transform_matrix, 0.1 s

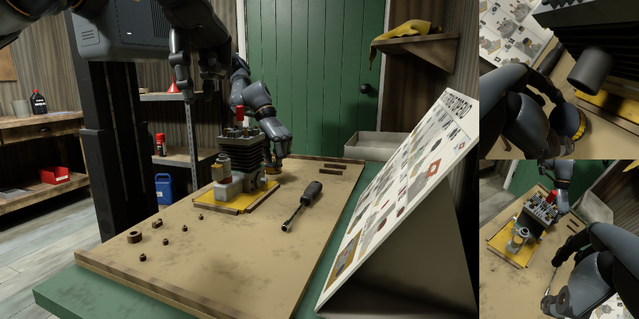R 544 -285 285, 0 0 -100, -5 100 0, 26, tips 17 17 124, 26 75 125, 6 44 75, -13 40 66. L 486 88 60, 0 0 -100, -89 46 0, 23, tips 13 -18 123, 26 -72 124, 6 -44 64, -13 -42 57. Base. Camera 848 -650 301, -53 81 -26, 84 54 -5
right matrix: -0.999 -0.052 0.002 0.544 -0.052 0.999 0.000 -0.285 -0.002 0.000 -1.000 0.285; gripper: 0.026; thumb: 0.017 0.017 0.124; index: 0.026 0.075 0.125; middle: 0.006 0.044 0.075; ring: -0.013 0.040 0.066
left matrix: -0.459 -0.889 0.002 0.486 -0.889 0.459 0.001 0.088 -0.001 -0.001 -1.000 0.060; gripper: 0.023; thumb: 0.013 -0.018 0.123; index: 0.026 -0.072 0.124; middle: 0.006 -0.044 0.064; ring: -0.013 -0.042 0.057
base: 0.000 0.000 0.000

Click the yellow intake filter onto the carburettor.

right matrix: -0.999 -0.053 0.002 0.544 -0.053 0.999 0.000 -0.285 -0.002 0.000 -1.000 0.285
left matrix: -0.459 -0.888 0.001 0.498 -0.888 0.459 0.001 0.081 -0.002 0.000 -1.000 0.106; gripper: 0.009; thumb: 0.022 -0.057 0.110; index: 0.023 -0.036 0.110; middle: 0.006 -0.045 0.064; ring: -0.013 -0.041 0.057
